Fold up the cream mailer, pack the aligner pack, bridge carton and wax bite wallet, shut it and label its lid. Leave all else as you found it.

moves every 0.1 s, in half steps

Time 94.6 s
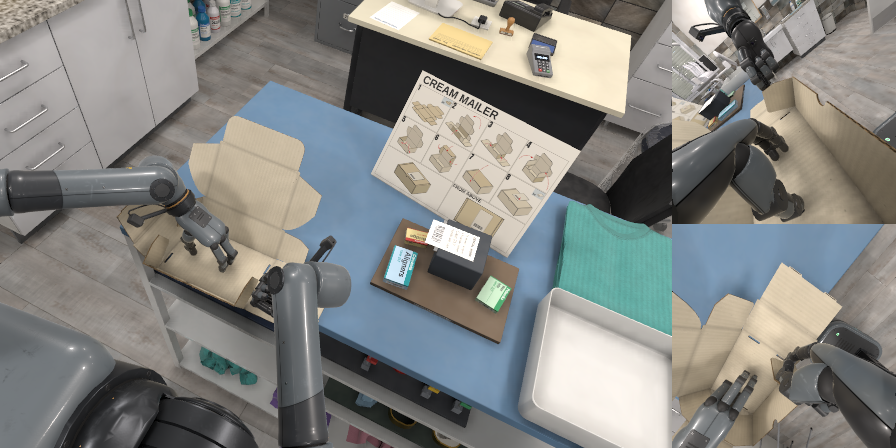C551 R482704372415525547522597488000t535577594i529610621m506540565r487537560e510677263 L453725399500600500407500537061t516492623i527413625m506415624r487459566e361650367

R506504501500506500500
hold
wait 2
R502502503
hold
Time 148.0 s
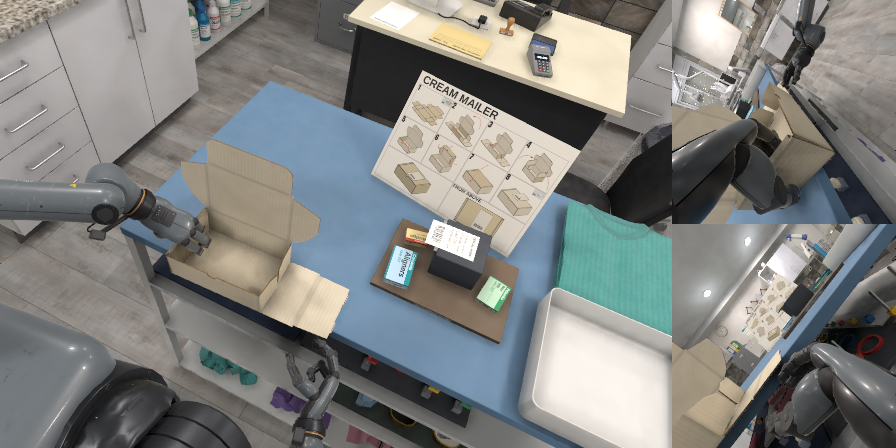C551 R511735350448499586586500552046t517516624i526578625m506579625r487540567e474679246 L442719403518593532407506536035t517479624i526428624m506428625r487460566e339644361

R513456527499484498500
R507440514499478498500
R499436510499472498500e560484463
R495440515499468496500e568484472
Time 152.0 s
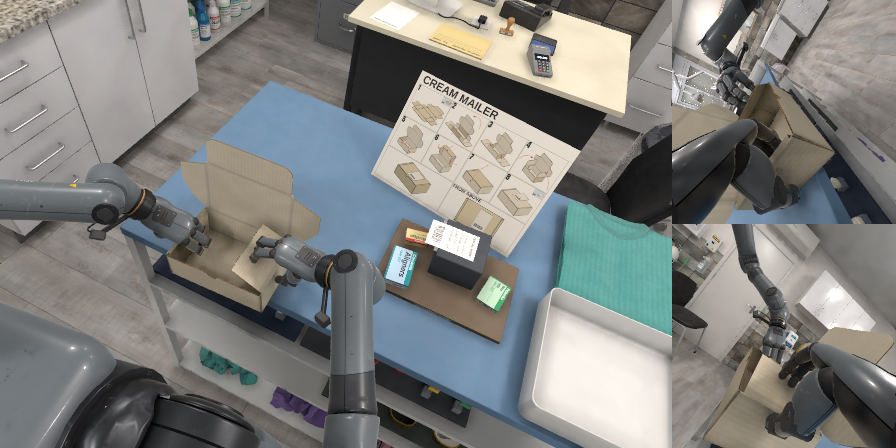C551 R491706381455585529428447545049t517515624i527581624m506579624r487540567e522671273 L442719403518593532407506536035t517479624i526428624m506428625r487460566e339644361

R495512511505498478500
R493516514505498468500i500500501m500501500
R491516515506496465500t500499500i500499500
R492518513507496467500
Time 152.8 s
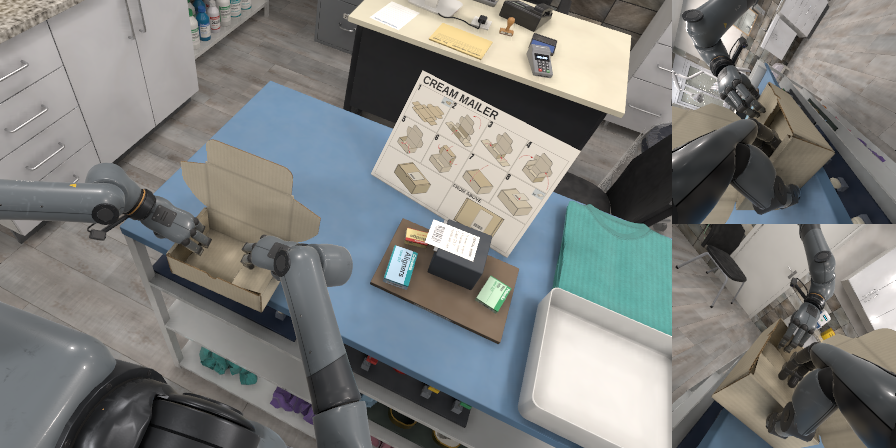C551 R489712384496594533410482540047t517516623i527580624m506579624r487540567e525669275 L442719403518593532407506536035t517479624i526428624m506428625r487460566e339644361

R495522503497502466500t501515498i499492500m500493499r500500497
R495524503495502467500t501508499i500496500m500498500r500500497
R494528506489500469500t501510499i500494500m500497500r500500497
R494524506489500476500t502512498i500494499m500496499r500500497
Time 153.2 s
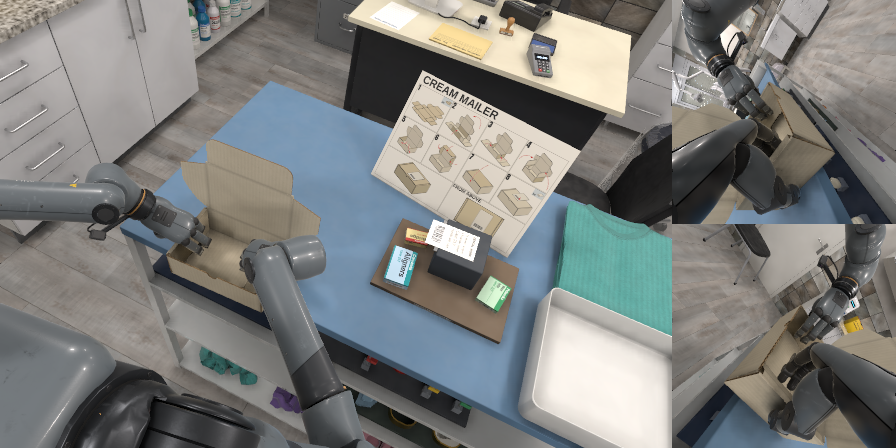C551 R489716384522593528409509541036t516520623i526574625m506573624r487540562e524669278 L442719403518593532407506536035t517479624i526428624m506428625r487460566e339644361

R496514505t502513498i500494499m500495499r500500497
Rt502511499i500497500m500497500r500500497 Lr500499505
R498506504498500501500t502507499i500499500m500500501
Rt502505500i500501500m500502501r500501498
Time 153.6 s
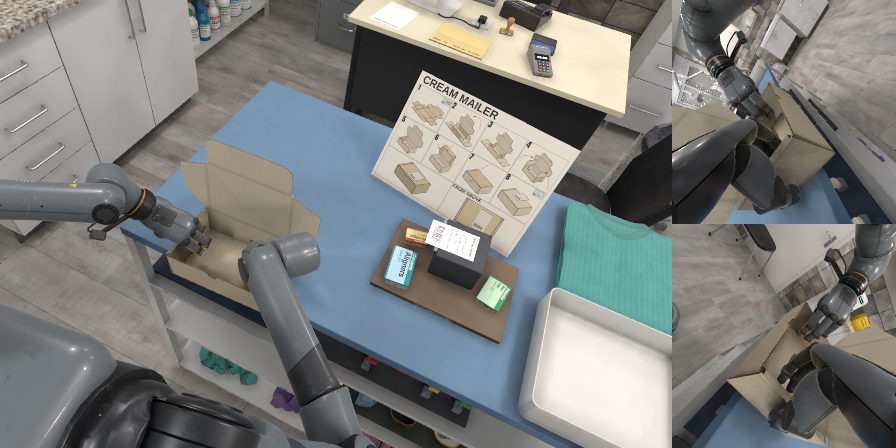C551 R490717384525593527410512541033t516521623i526572624m506570624r487541559e524670280 L442719403518593532407506536035t517479624i526428624m506428625r487460566e339644361

Rt501503500m500503501r500502499
R498508504t501512498i500497499m500499499r500501501
R504508502t502521495i499492499m500494498
R507508500499500503500t502522495m500493498
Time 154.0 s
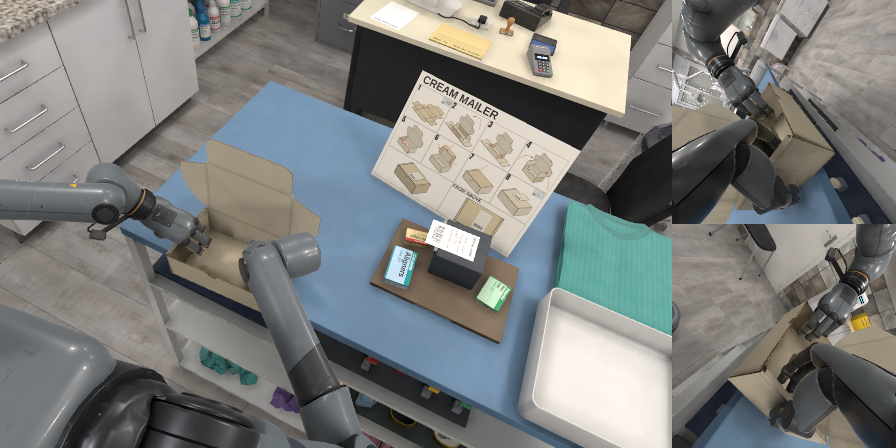C551 R490717384525593527410512541028t516525623i526571624m506568623r487542559e524670280 L442719403518593532407506536035t517479624i526428624m506428625r487460566e339644361

R506506501501498504500t503521494i499490498m500493498
R502506503t503520495i499490498m500493499
R499506506499500503500t503519495i499491498m500493499
Rt503520494i499492498
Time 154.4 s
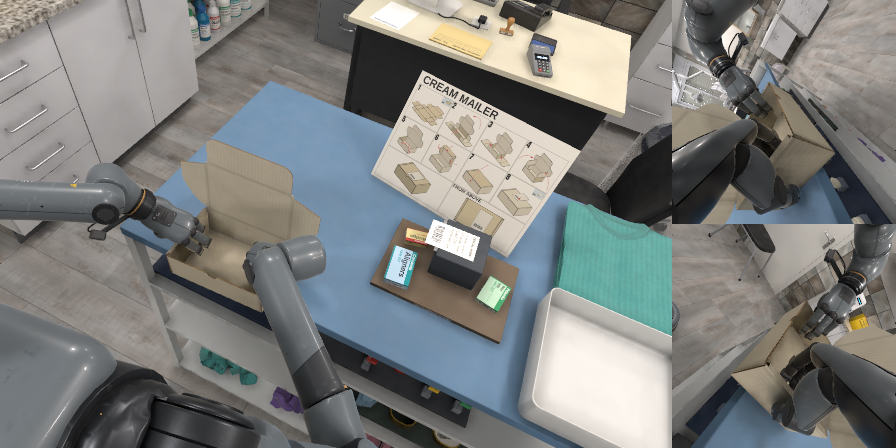C551 R491717383524593528409511541017t516530622i525564623m506563622r487542559e525669278 L442719403518593532407506536035t517479624i526428624m506428625r487460566e339644361

R498506504500500507500t503522493i499492498m500493498
R499506503501500509500t503524492i499491498m500492497r500500499
R499506503503500508500t503524492m500491497
R501506504502500506500t504525491i499490497m500490496
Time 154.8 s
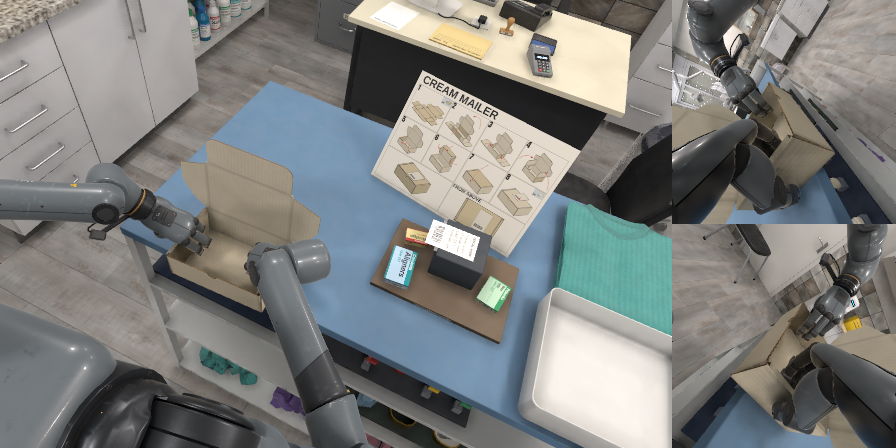C551 R492717383520593529409507541016t516531622i525564624m506563623r487542559e525669277 L442719403518593532407506536035t517479624i526428624m506428625r487460566e339644361

Ri499489497
Rt504526490m500489495
Rt504527489i499488496r500501499
hold
Rt505528489i499487496m500487494
Rt505529488r500500499
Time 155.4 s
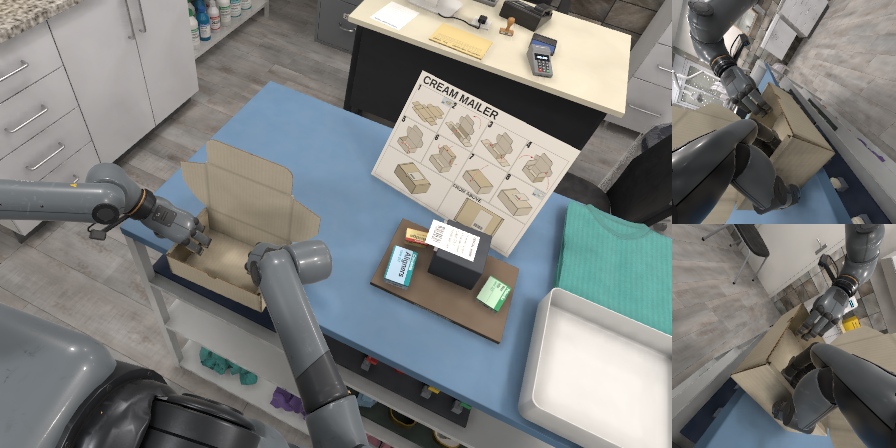C551 R492717383519594530409505541015t516531622i525564624m506563623r486543558e525669277 L442719403518593532407506536035t517479624i526428624m506428625r487460566e339644361

hold
Rt505530487i499487495m500487493
hold
hold
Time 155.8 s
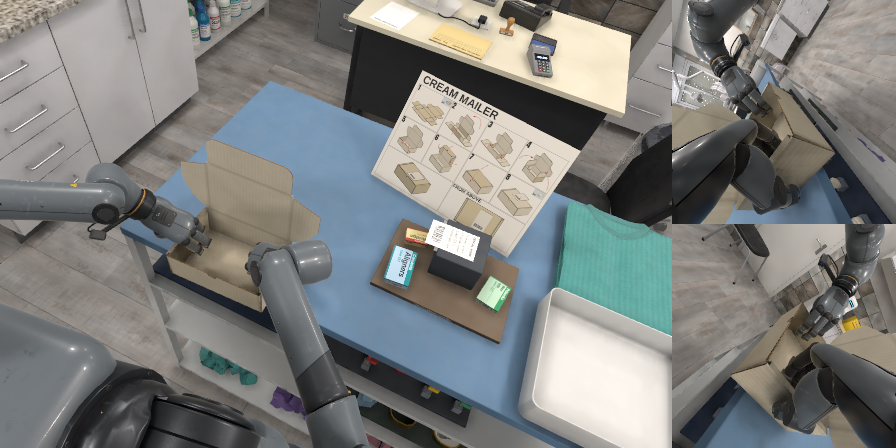C551 R492717383519594530409505541014t516532622i525563623m506562623r486543557e525669276 L442719403518593532407506536035t517479624i526428624m506428625r487460566e339644361

hold
R496506505
hold
hold
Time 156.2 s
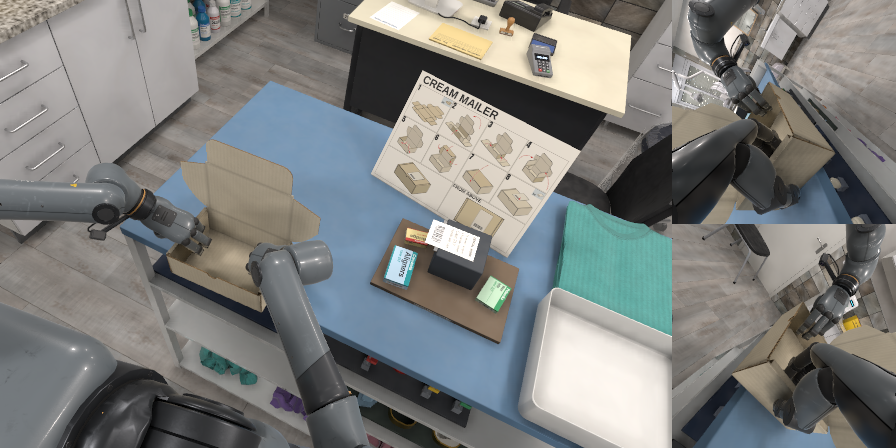C551 R492717383520594529409506542008t516534621i525559622m506559621r486543557e525669276 L442719403518593532407506536035t517479624i526428624m506428625r487460566e339644361

Ri500492497m500491496
hold
Rt504526489i499492498m500489496
hold
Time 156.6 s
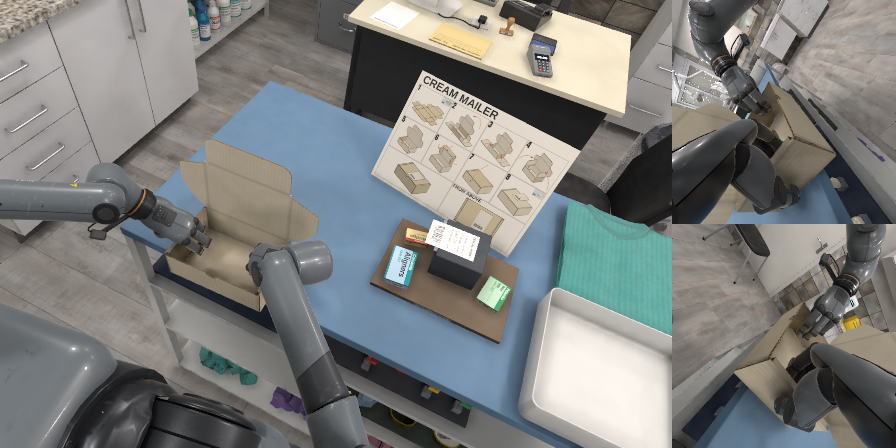C551 R492717383519594529409506541004t516537621i525557622m506557621r486542557e525669276 L442719403518593532407506536035t517479624i526428624m506428625r487460566e339644361

hold
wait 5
R494512506
R494518506
R494522506
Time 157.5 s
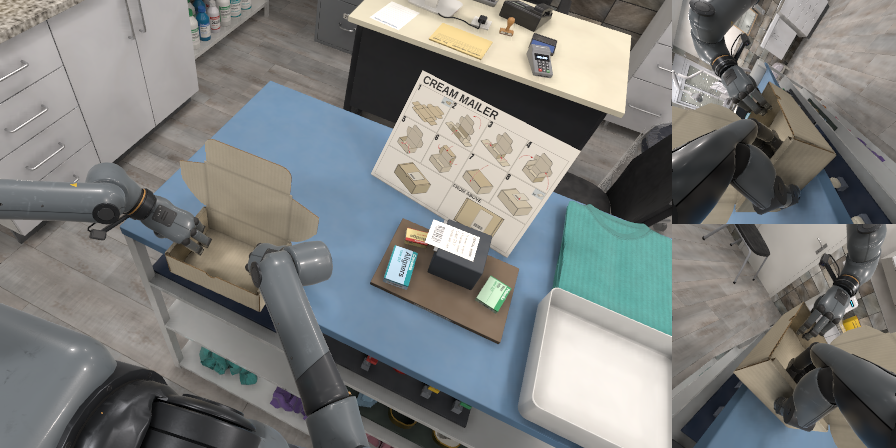C551 R492717383519593530409506541004t516537621i524557622m506557621r486542557e525669276 L442719403517593532407505536035t517479624i526428624m506428625r487460566e339644361

R497528507t505528487i499491496m500491496
hold
hold
R496530505t505525489i499493498m500493498 Lr500499505
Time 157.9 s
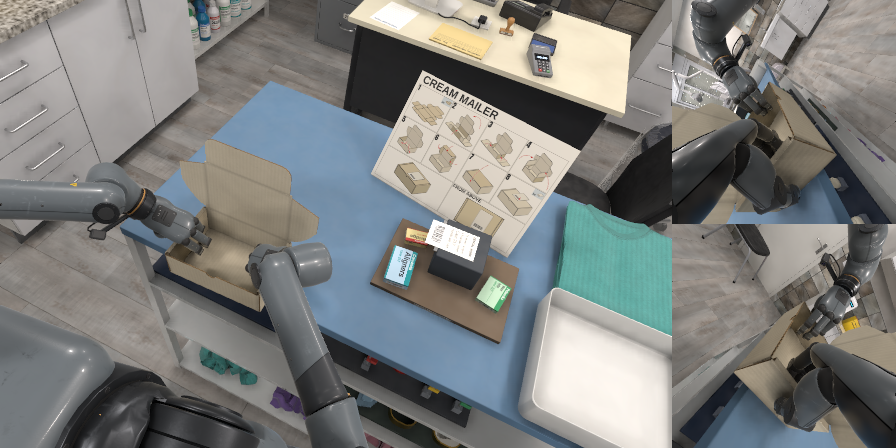C551 R492718383519593531409505541003t515536621i524556622m506556621r486542557e525669276 L442719403517593532407505536035t517479624i526428624m506428625r487460566e339644361

R496534505t504519493i500497499m500497499
R496536505t503514495i500499500m500499500
R496530505t503511497i500500501m500500501
R496532505t503509498i500501501m500501501
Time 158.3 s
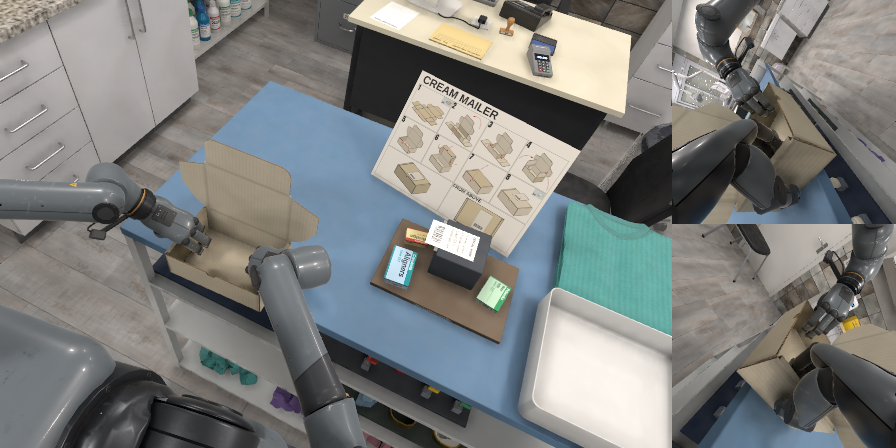C551 R492720383520593531409505541005t515535622i524557622m506557621r486543556e524670276 L442719403518593532407506536035t517479624i526428624m506428625r487460566e339644361

R497534502t503508498i500502500r500500501
R498532501t502508498i500502500m500502500 Lr500499505
Rt502508498i500502500
Rt502507499i500502501m500502501
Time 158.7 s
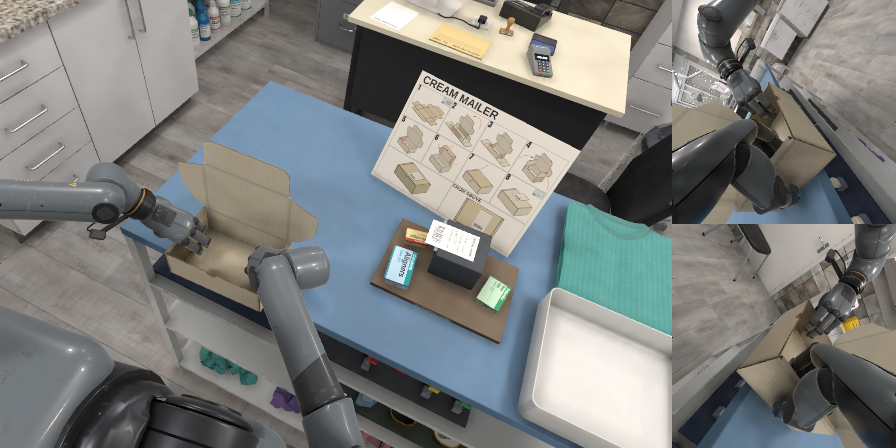C551 R492721384520593532409506541010t516532623i525559623m506559622r486543554e524670276 L442719403518593532407506536035t517479624i526428624m506428625r487460567e339644361

hold
Rt502507498
R502528499
hold
Rt502507498
Rm500501500
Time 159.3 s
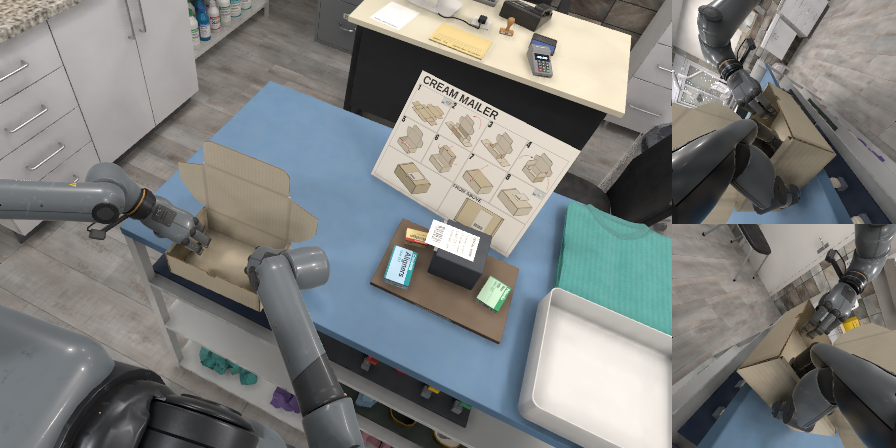C551 R492721384520593532409505541012t516531623i525560624m506560623r486543554e524670276 L442719403518593532407506536035t517479624i526428624m506428625r487460567e339644361

hold
hold
Ri500501500
Lr500499504
hold
Lr500500504
hold
R500528500
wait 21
Rt502512497i500497499m500498499r500500503
Rt502517495i500495498m500495498
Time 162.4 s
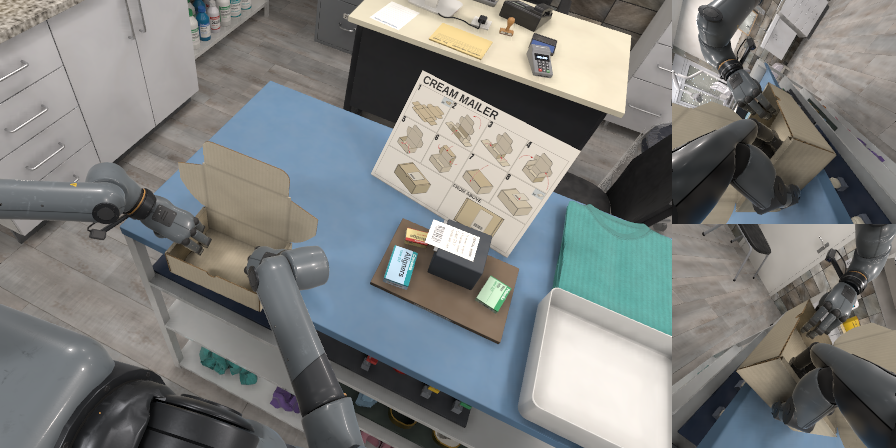C551 R491721384520593532409506541013t516531623i525561624m506560623r486543554e524670277 L442719403518593532407505536035t517479624i526428624m506428625r487460566e339644361

Lr500499504
R502526499t503517495i500497499r500500502
R500522500t502509497i500504501m500504501r500501504
R498518501t501495500i501513503m500514503r500498509
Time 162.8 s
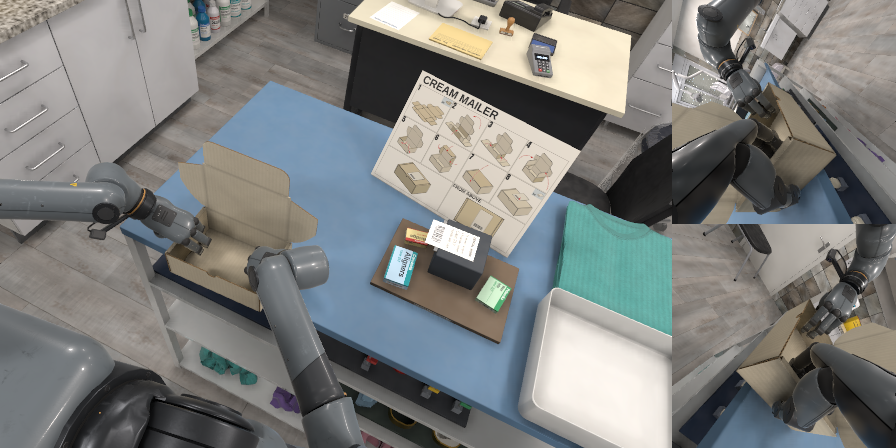C551 R492721384520593531409506541008t516532623i524557622m506557622r486543554e524670277 L442719403518593532407505536035t517479624i526428624m506428625r487460566e339644361

R498514504t501486501i502519503m500519503 Lr500499505
R498510504t501485501i501515502m500516502r500498512
R501506502496500505500t501488500i501509500r500499511
R506504501497500507500t500495500m500503500r500500510
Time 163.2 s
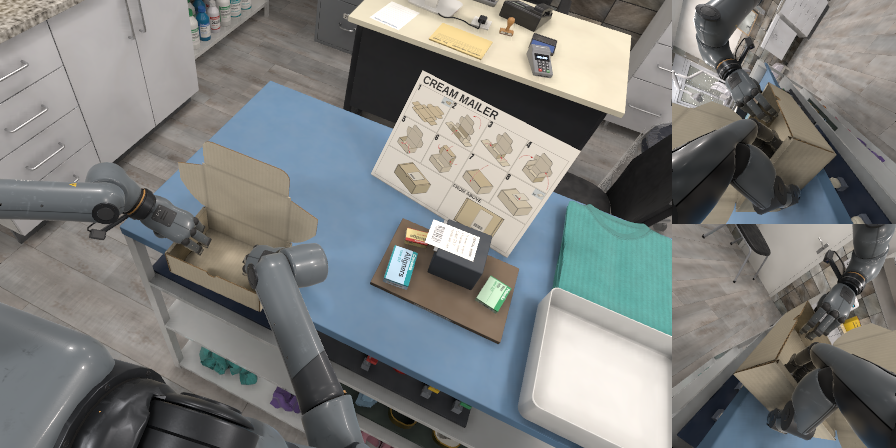C551 R491720384519593531409505541042t517517624i526576625m506576625r487540562e524670277 L442719403518593532407506536035t517479624i526428624m506428625r487460566e339644361

R506504501500500507500t500499500r500501508
R504502502500500507500r500501507 Lr500500505
R504500502498500508500
R505496504501500509500
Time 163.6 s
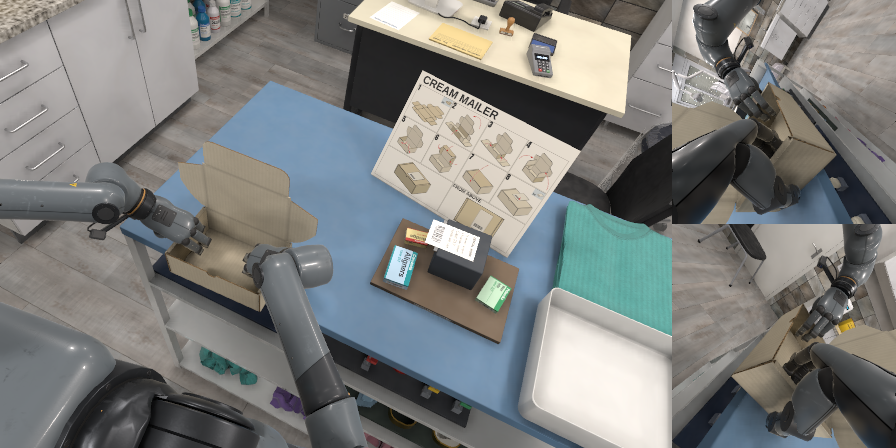C551 R491719384515594532409501541044t517516624i526577625m506577625r487541569e525669276 L442719403518593532407506536035t517479624i526428624m506428625r487460566e339644361

R505492504502500511500
R504490502501500509500r500500499
R503494501502500506500r500499497
R501500502r500499496
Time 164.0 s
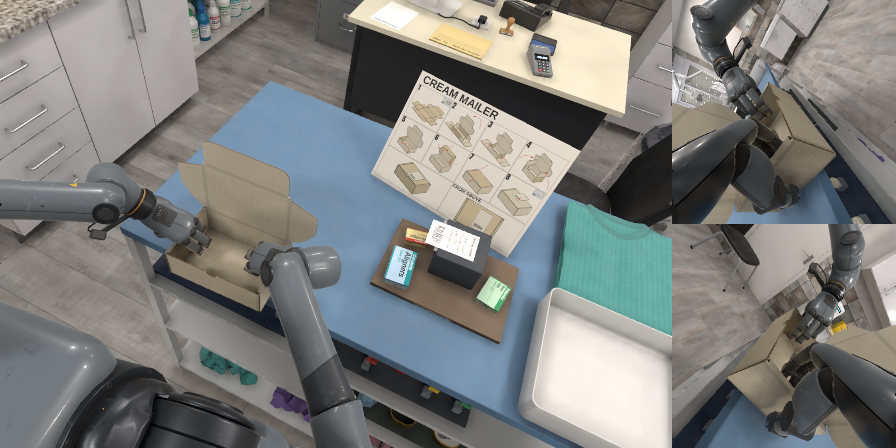C551 R491717384510594533409495541044t517516624i526577625m506577625r487541570e525669274 L442719403518593532407505536035t517479624i526428624m506428625r487460566e339644361

hold
hold
R501502504
Rt500503500i500497500m500497500 Lt500497500i500501500m500503500r500500503
R499506503t500505500i500495500m500495500 L497512502t500495500i500504500m500505500r500500501
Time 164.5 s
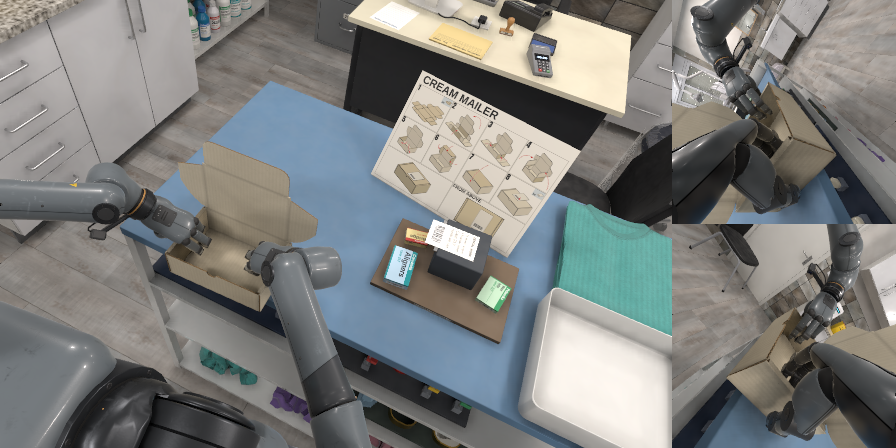C551 R491717384509594534409494541043t517517624i526577625m506576625r487540567e525669274 L442719403518593532407506536034t517478624i526428624m506428625r487460566e339644361

R501510502t500505500m500495500 L497508502t500495500m500505500
R500512500t500505500i500495500m500495500 L497504502t500496500i500504500m500505500
R500510500t500504500i500495500m500495500 L496498505t500496500i500503500m500505500
R500506500t500504500i500495500m500495500 Lt500496500i500504500m500505500r500500501
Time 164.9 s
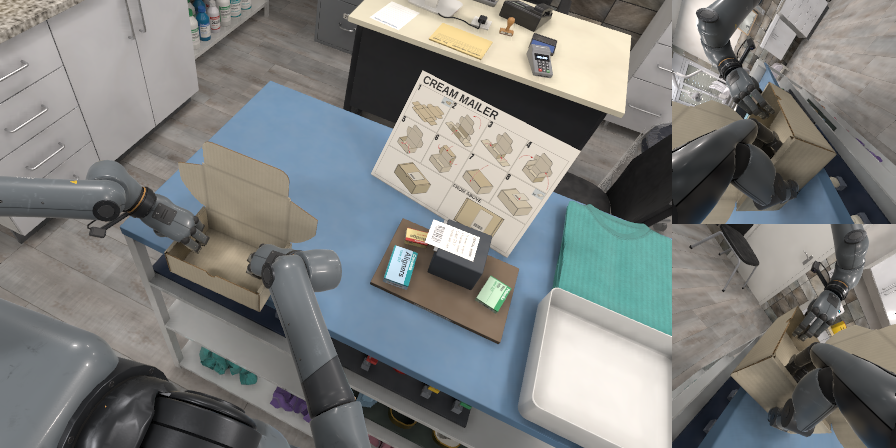C551 R491719384509594533409494541029t517523624i526569625m506569625r487540567e525669274 L442719404517594531407505536021t517472624i525433624m506436625r487460567e339644361

R503502501t500504500i500495500m500495500 L501500502500498500500t500496500m500505500
R515502505500496500500t500505500i500495500m500495500 L514500496500494500500t500496500i500504500m500505500
R528502510500492500500t500505500i500495500m500495500 L523500492500492500500t500501500i500504501m500505500
R537502512500490500500t500505500i500495500m500495500 L529502493500490500500m500505500
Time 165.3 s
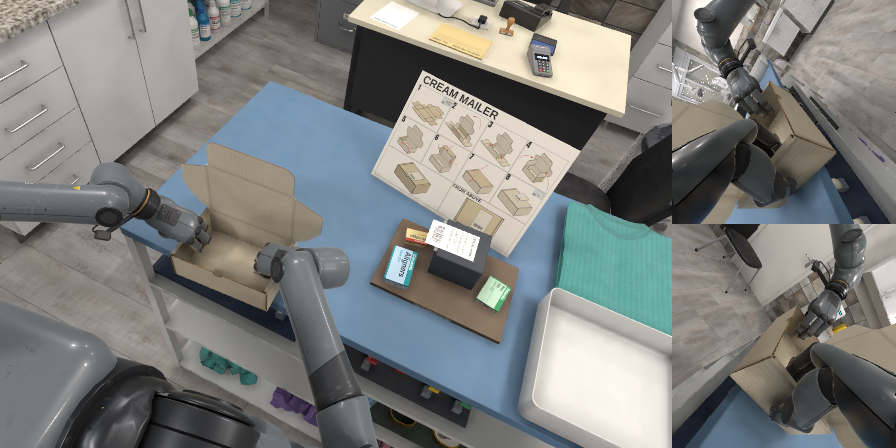C551 R495719385508594534407494537019t517528624i525563625m506563625r487540566e527668276 L445719403515594531405505531015t517471624i525438625m506442625r487460567e340645361

R534502511500490500500t500499500i500495500m500495500 L530502495500490500500i500505500m500506500
R520502506i500495500m500495500 L517500496500494500500i499507500m500506500
Ri500495500m500495500 Li499507500
R500500500i499495500m500495500 Li499507500
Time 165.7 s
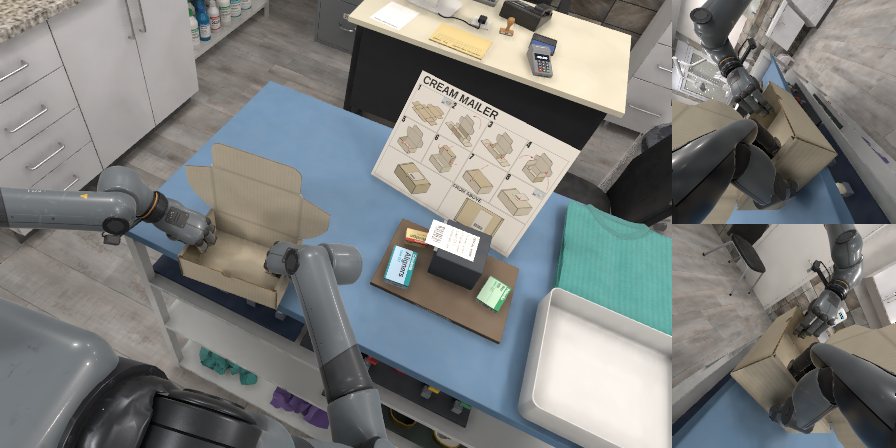C551 R499719386507594534406494534014t517527624i524557625m506557625r487540566e529666278 L448719403514594532404505528010t517473624i524445625m506447626r487460566e342648360

Ri499494500m500495500 Lt500494499i500502499m500503499
Rt500503500i500497500m500499500 Lt501490498i500502498m500505497r500499498
Rt500508499i500498499m500498499r500500499 Lt501486496i500503497m500507496r500500497
R501500497t500512497i500498498m500497497r500500497 Lt501488497r500500497
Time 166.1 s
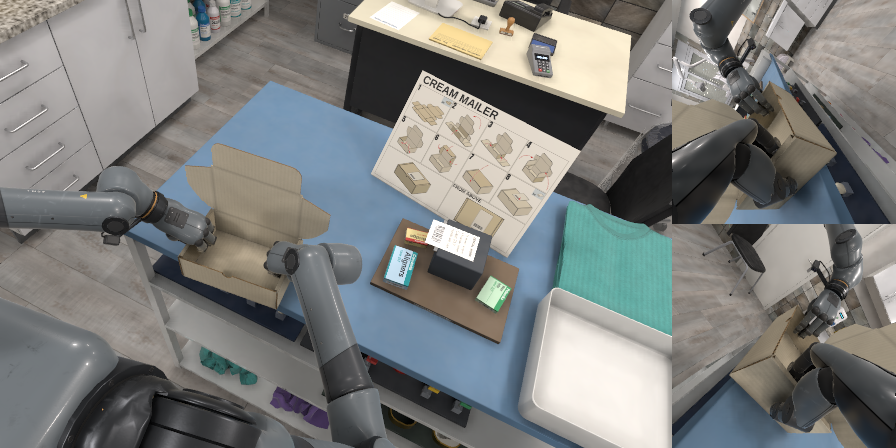C551 R499719387507594534406495534008t517529624i524553624m506554625r487540566e529666278 L448719403514594532404505528006t517469623i524448623m506447625r487460564e342648360

R499500496t501511497i500497498m500496497 Lt501488497i500504499m500508496r500500497
Rt501511497i500495498m500494497r500500497 Lr500500497
Rt501509498m500494498r500500497 Lr500500497
Rr500500497
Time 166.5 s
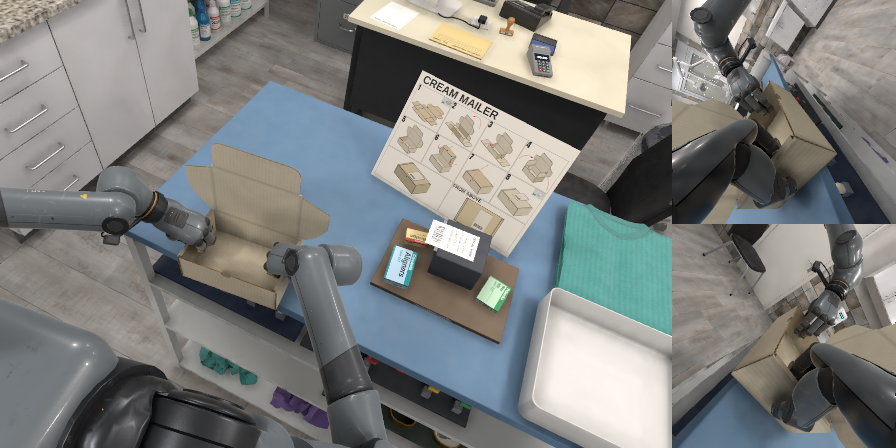C551 R499719386507594534406495534005t517531623i524553624m506553624r487540562e529666277 L448719403514594532404505528005t516470623i524448624m506448625r487460561e342648360

Rm500495498r500500497 Lr500500497
Rr500500497 B502500500
B512500500
Lr500499499 B527500500
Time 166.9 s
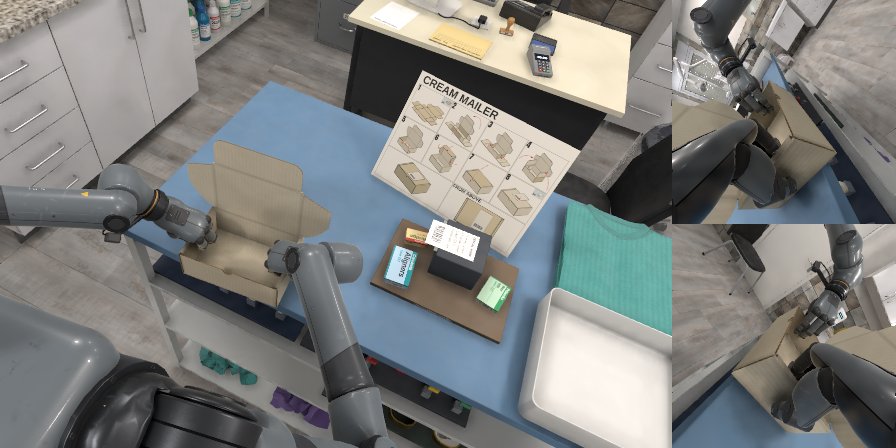C551 R500718388507594535406495534005t517531623i524553624m506553624r487540559e529666279 L449718405514594532404505528005t516470623i524448624m506448625r487460558e343648362

Rr500501499 B541500500
B549500500
L504506509r500499499 B550500500
R500500500r500501499 B543500500
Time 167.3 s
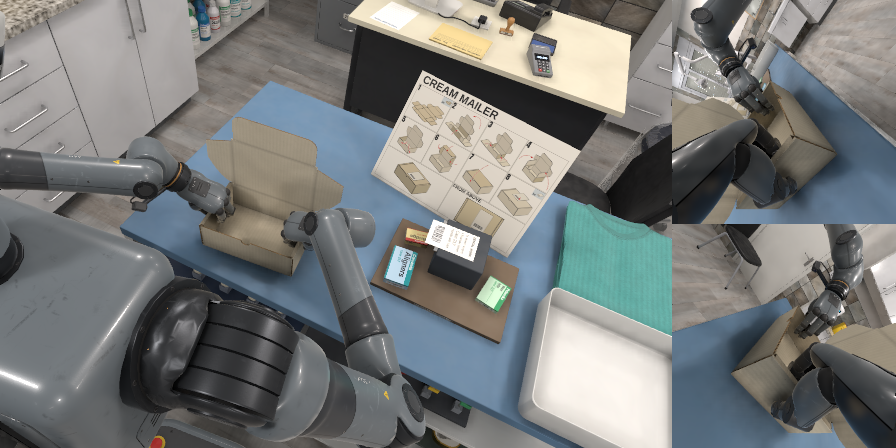C551 R506719408507594534406495534005t517531623i524552624m506553624r487541558e536666298 L455719424514594532404505528005t516470623i524449624m506448625r487458557e349648381

Rt502511497 B531500500
Rt502512497m500495498r500501499 B515500500
Rr500501499
hold
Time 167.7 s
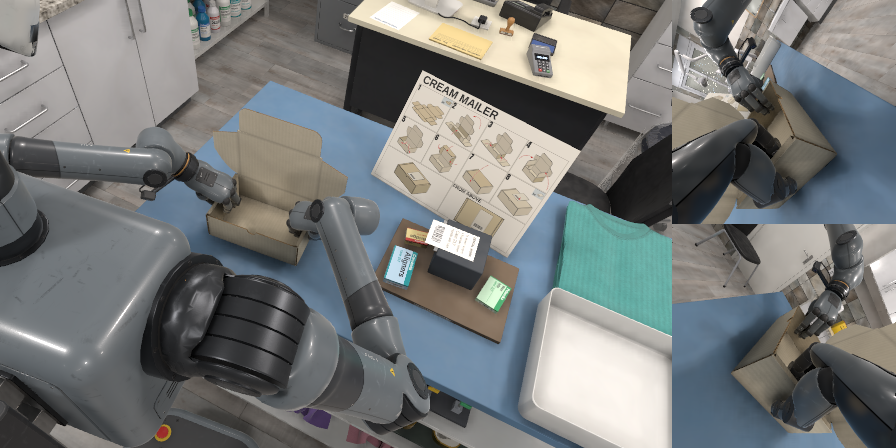C551 R508719415507594534406495534005t517531623i524553624m506553624r486542556e538666306 L458719431514594532404505528005t516470623i524449624m506448625r487458557e352648389

R498498497500500500500
hold
hold
Rt501507498i500497499m500497498 Lt501492498i500501499m500505498
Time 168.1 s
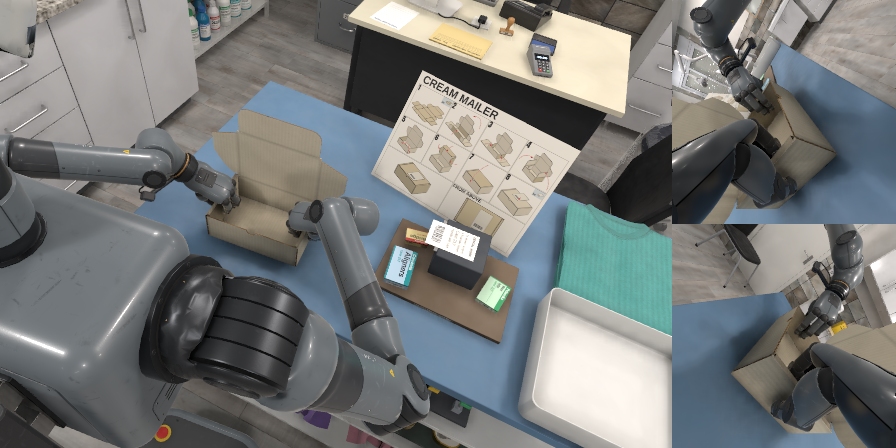C551 R508719415507594534406495534005t517531623i524553624m506553624r486543556e538666306 L458719431514594532404505528005t516470623i524449624m506448625r487458557e352648389

Rt500501500i500499500m500499500 L499500498t500499500i500501500m500501500
Rt500499500i500501500m500501500 Lt500501500i500499500m500499500
Rt500499500i500502500m500502500 Lt500501500i500499500m500499500
Rt500498500i500502500m500502500 Lt500502500i500498500m500498500
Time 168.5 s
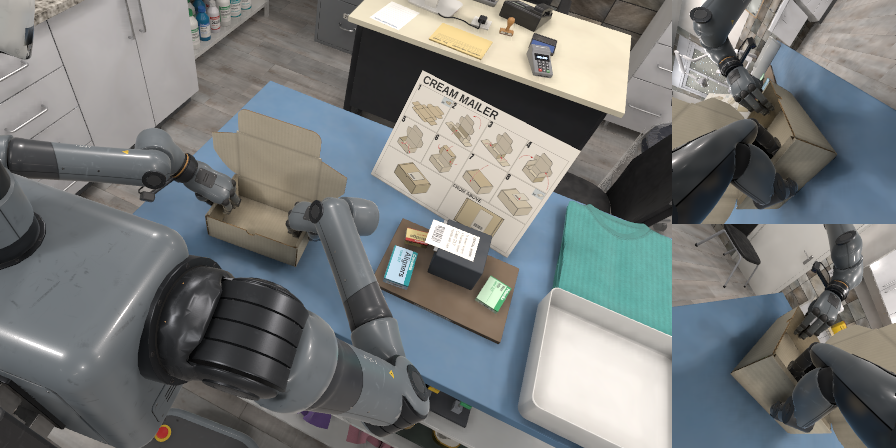C551 R508719414507594534406495534009t517529624i524555624m506555625r486543556e538666306 L458719431514594532404505528009t516472624i524447624m506446625r487458557e352648389

Rt500498500i500503500m500503500 Lt500502500i500497500m500497500
Rt500494500i501510500m500510500r500499503 Lt501507499i501489500m500489499r500501503
Rt500490500i501516501m500516500r500499505 Lt501511499i501484500m500483499r500501505
Rt500493500r500499505 Lt500508500i501485501r500502506
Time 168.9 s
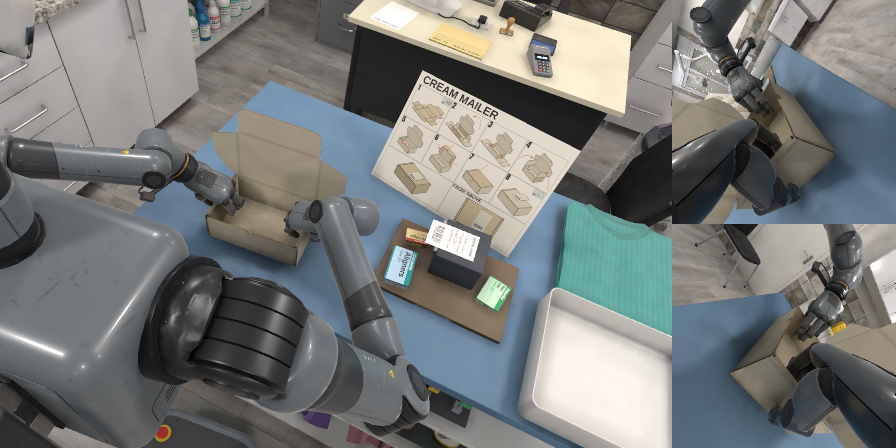C551 R508719414507594534406495534029t517521624i525567625m506567625r487541560e538666306 L457719431514594532404505528030t517480623i525434624m506433625r487459560e352648389

Rt500497500i501508500r500499506 Lt500502501r500501506
Rt500501500r500499505 Lt500498500r500500505
Rr500499504 Lt500497500
Lt500498500i500499500
Rr500500501 Lr500500501
